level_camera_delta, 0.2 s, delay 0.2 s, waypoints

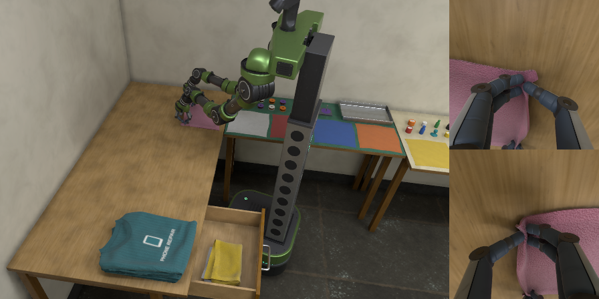R -163 1337 2012, 5 100 -6, 99 -6 -12, 1, tips 0 -8 139, 12 11 142, -12 11 143. L -191 1336 1810, 6 100 4, -99 5 12, 0, tips 0 7 140, 12 -9 143, -12 -10 143. Base. Camera 2113, 3 65 76, 100 -5 0

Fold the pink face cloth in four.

R507502499500500499499t500504499i500494500m500494499 L507502499500500499504t500504504i500498502m500499502 B500500500
